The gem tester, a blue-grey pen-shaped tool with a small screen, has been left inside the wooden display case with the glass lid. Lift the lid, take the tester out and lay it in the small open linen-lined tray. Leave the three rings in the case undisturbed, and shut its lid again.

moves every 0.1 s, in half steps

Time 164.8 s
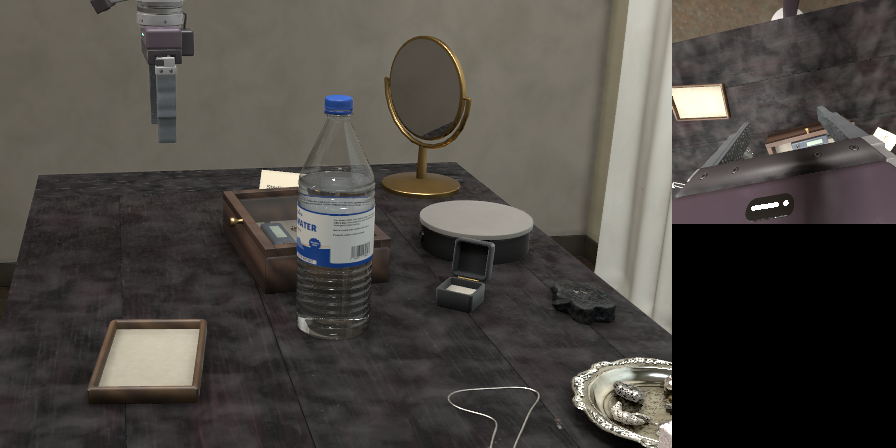C519 R439585599500600500474500597110e380501613

R500500500500500500460
R507508507500500500460
R516522515500498500460
R533540529
R549556542500496500460
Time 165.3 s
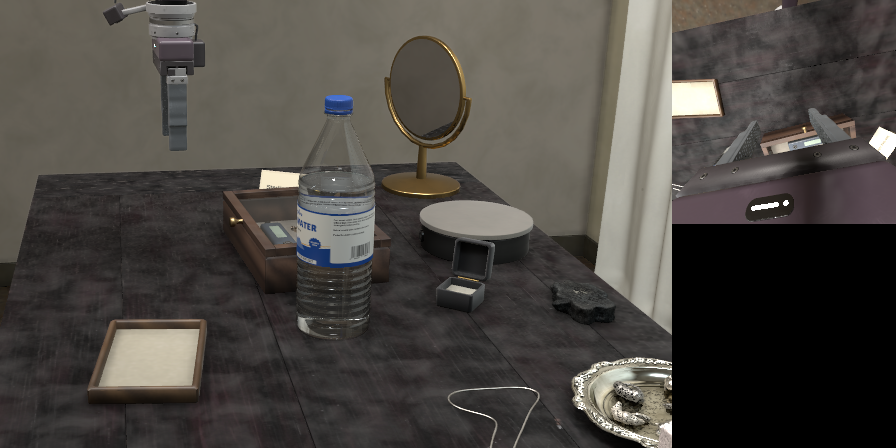C519 R442589603500600500474500596083e384503614

R561570552500494500460
R569580559501494499466
R564584557501496499500
R557584550500496497500
R540572533
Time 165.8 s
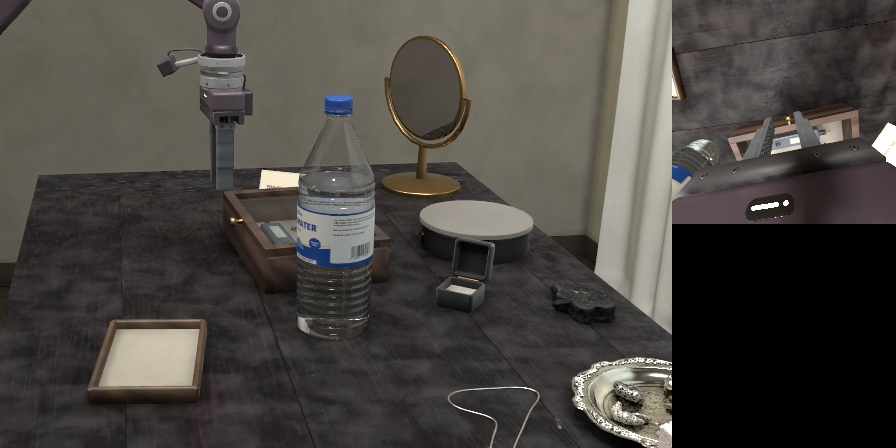C519 R459611617499600499469500595036e402515620

R520556517
R509534506
hold
R500504500
hold
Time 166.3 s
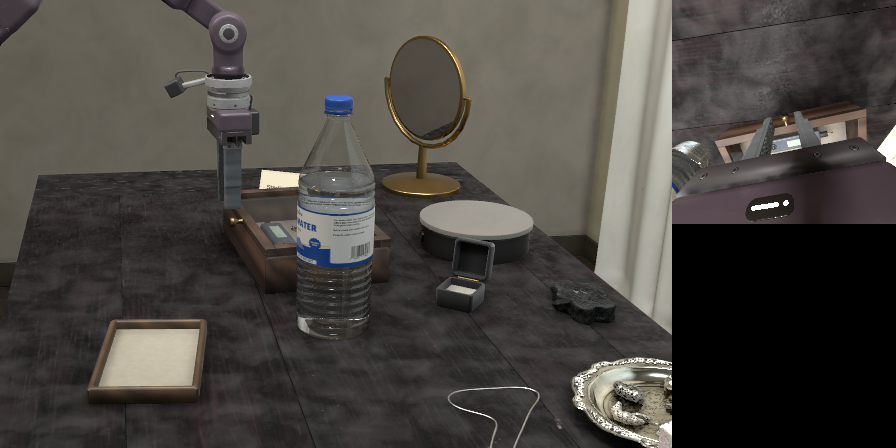C519 R460617618500600500469500595036e406519621

R500500500
R500502500
R500512500
R500524500
R500534500
R501536501
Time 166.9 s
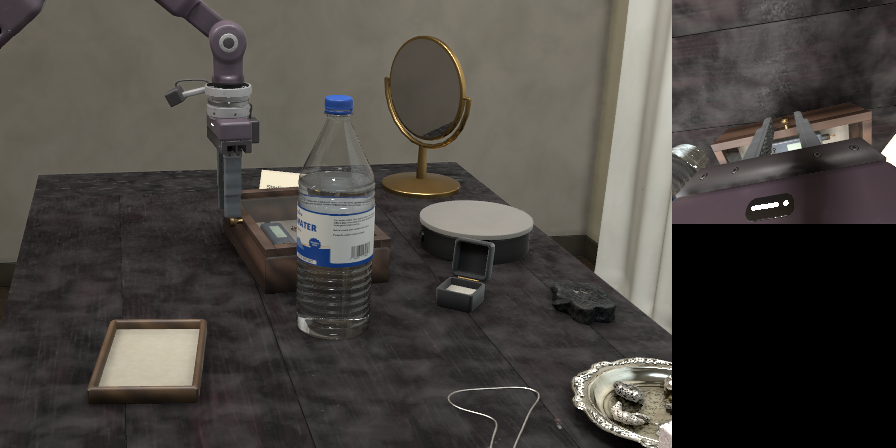C519 R460621618500600500469500595036e408521622

R500532500
R500522500
R500512500
hold
hold
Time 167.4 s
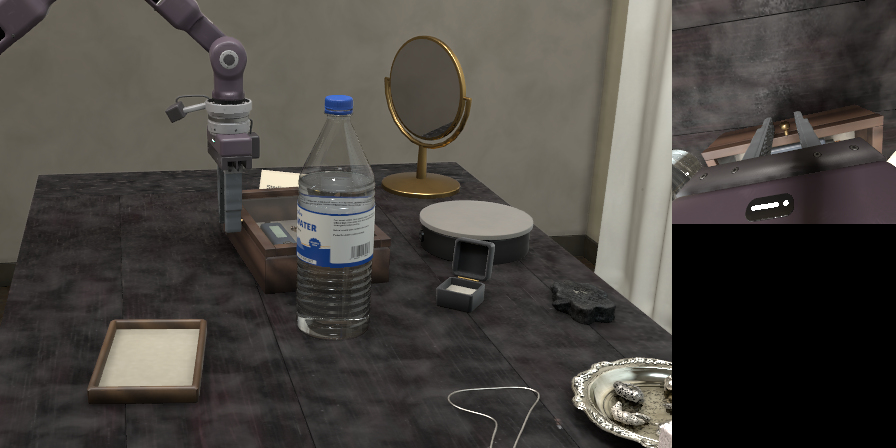C519 R460626618500600500469500595036e410523622

R500500500500500500464
hold
hold
hold
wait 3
R500490500501500499500
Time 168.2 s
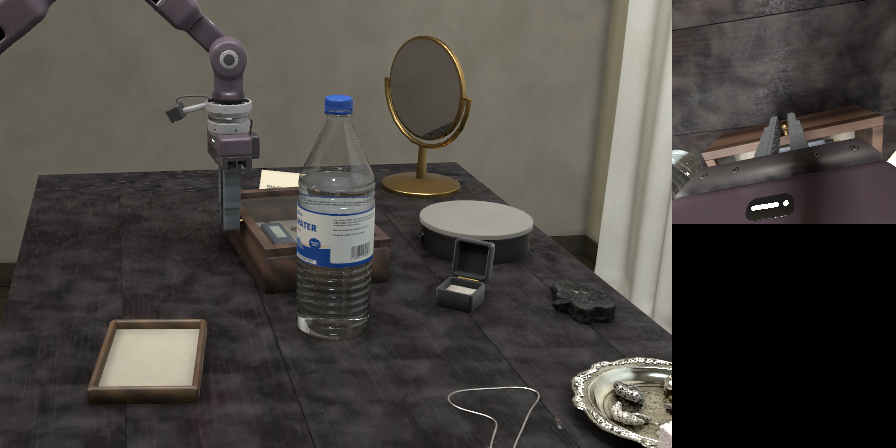C519 R460626618500600500469500595015e410523622

R500476500501500496500
R504454501504500490500
R511432503504500484500
R521414507507500479500
R534402511507500476500
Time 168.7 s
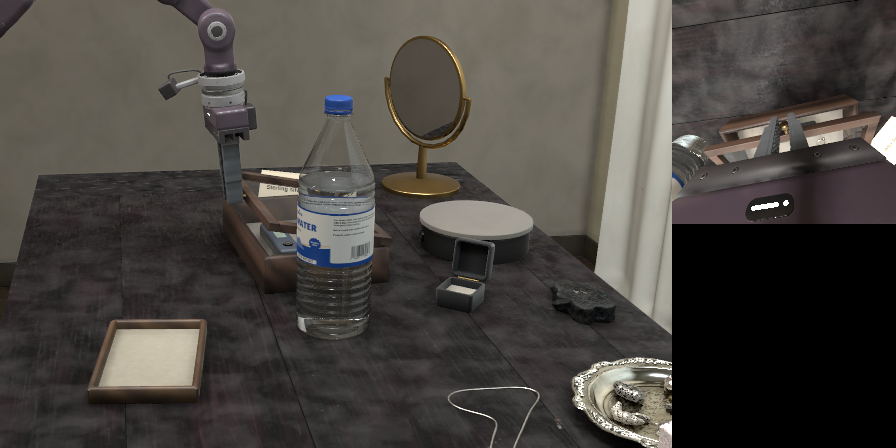C519 R462616619508600503469500595015e402515620

R547398515508500474500
R557402519510500473500
R567410520510500473500
R577416524508500472500
R585426527508500472500
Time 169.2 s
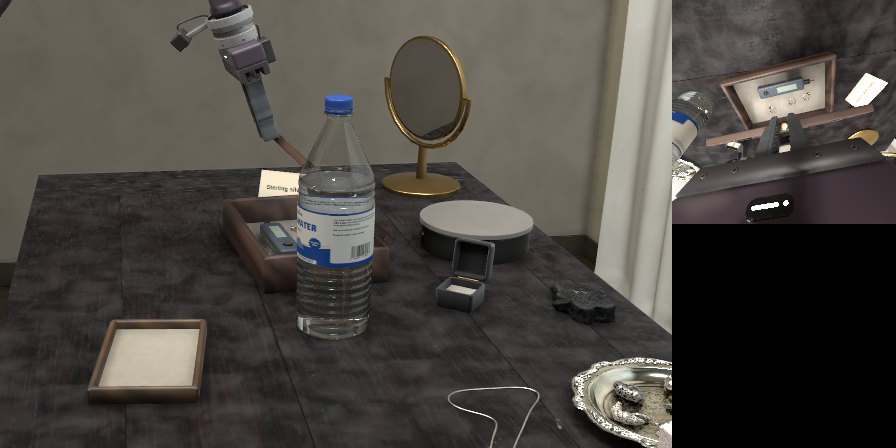C519 R478589624532594511469500595015e396510619

R591436530508500472500
R599448533510500473500
R604458534510500473500
R607472534508500472500
R604482534508500472500
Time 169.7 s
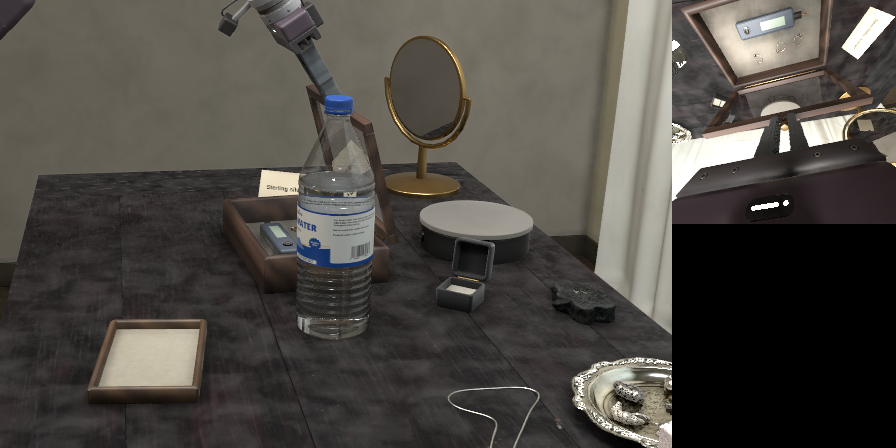C519 R503576632553583517469500595015e405518620

R592494531507500476500
R578502526508500480500
R560504519507500484500
R543506514503500489500
R526506508501500493500
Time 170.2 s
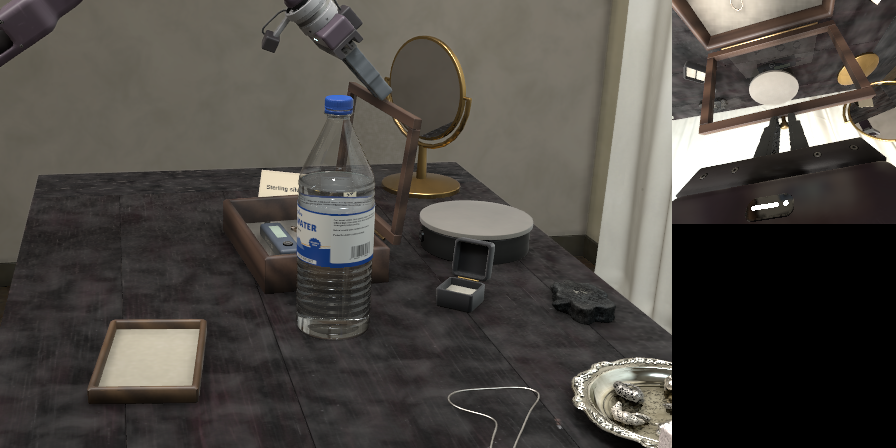C519 R521576638565573521469500595016e415529623

hold
hold
R500500500
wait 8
R500500500500500500537
hold
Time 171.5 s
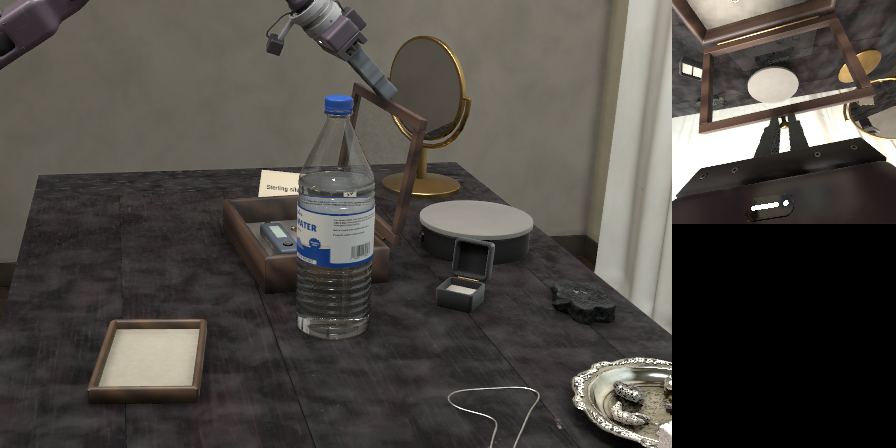C519 R522576639566572521469500595017e416530623

hold
hold
hold
hold
R496500499
R483498495
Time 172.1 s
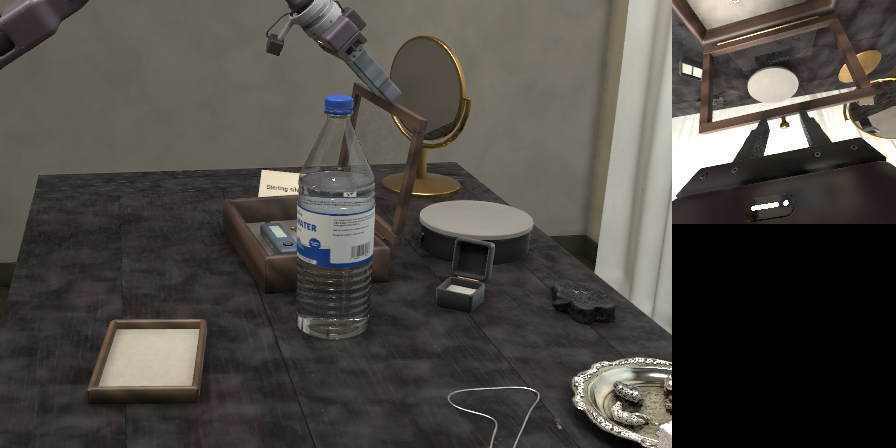C519 R522576638566572521469500595052e415530623

R467496491497494500500
R455496486489478506500
R445500485482462510500
R438514484475452514500
R430528482472446514500
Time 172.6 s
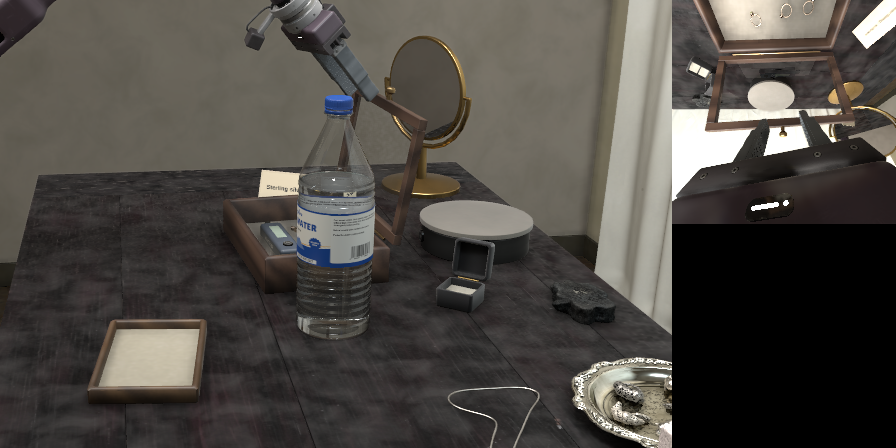C519 R510576635556578527448508585052e410522616

R430540482470444516500
R433546482471442516500
R438550481472444517500
R440556481472444517500
R445560482471444516500
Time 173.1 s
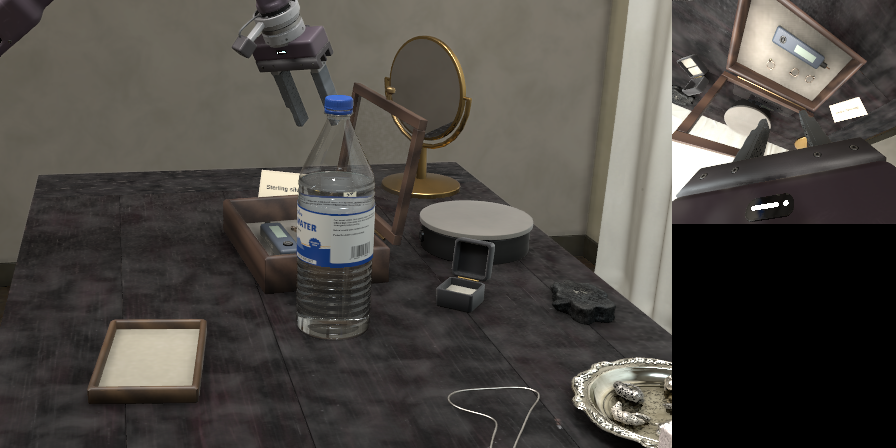C519 R495586631534590528416516551052e410522610

R449564484471444516500
R455566484471444516500
R462568485471444516500
R470570488471444516500
R477572489472448514500
